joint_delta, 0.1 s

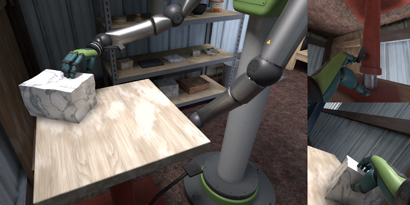R joints 44 1 -8 35 93 -49 -96, 737 -31 846, 40 55 -73, 43 59 68, 57, tips 15 11 125, 21 83 126, 4 84 126, -13 80 122, -27 80 109. L joints 24 6 -92 37 -76 -54 4, 524 88 614, 94 22 27, -35 56 75, 96, tips 15 12 123, 19 -105 124, 4 -107 125, -13 -107 122, -28 -104 102. Camera 653 716 1173, -22 -82 -53, -96 26 -1

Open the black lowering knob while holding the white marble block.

R500499499495499500499485t499505500i500496500m500497500r500498500l500500500 L502524493514476493609491t500500500i500513504m500500500
